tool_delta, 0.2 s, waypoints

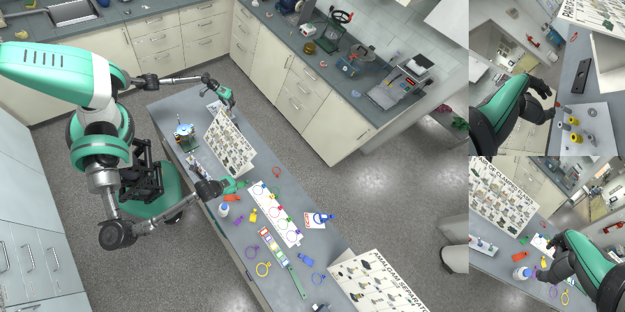R 46 893 300, 0 100 0, 80 0 60, 36, tips 15 12 124, 15 81 125, 7 44 74, -10 40 66, -22 39 59. L 74 1091 935, 35 94 0, -83 30 47, 26, tips 15 -26 124, 24 -67 125, 6 -67 125, -9 -40 66, -21 -39 60. Base. Camera 1214, 9 88 46, 99 -10 0

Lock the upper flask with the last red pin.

R500500500501500499501t500499500i501500500m500500499r500500500l500500500 L506500518499491500501t500499500i500500500m500500500r500500500l500500500 B500500499
